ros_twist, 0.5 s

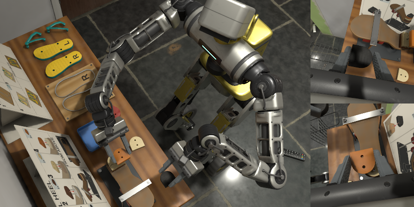R 557 82 161, 5 68 -73, 100 -7 1, 48. L 482 243 181, 67 -4 -74, -6 -100 0, 47. Camera 804 501 1405, -33 -36 -88, -79 61 5

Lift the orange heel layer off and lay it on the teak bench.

right_twist: {linear: {x: -0.170, y: 0.085, z: -0.065}, angular: {x: 0.00, y: 0.00, z: 0.00}}
right_gripper: {position: 0.038}
left_twist: {linear: {x: 0.000, y: 0.000, z: 0.000}, angular: {x: 0.00, y: 0.00, z: 0.00}}
left_gripper: {position: 0.037}
